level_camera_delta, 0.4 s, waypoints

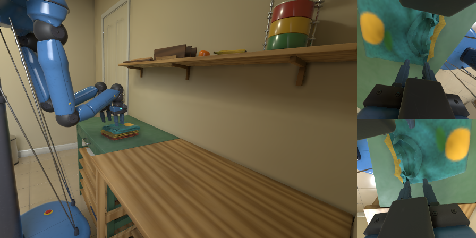R -369 285 1071, 2 99 15, 56 -14 82, 32. L -481 285 1136, 13 99 7, -56 14 -81, 35. Base. Camera 397, 2 21 98, 100 -8 0

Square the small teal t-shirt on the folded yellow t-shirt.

R498536497489500507503 L498536497489500507500
